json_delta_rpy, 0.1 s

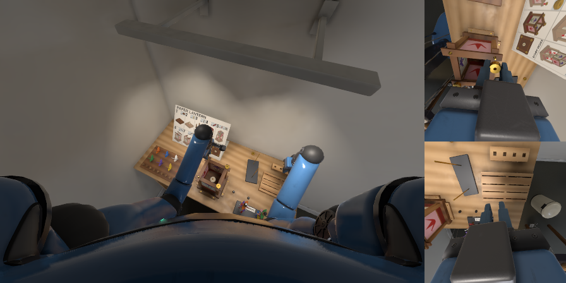R 369 -392 257, 9 -6 -99, -22 -98 3, 18. L 460 31 259, 5 -3 -100, 88 -47 6, 25. Base. Camera 100 0 965, 54 0 -84, 0 -100 0

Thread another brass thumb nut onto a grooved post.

{"left": {"position": {"x": 0.3, "y": -0.3, "z": -3.7}, "rotation": {"roll": 0.2, "pitch": 0.7, "yaw": 0.6}, "grip": 0.01}}
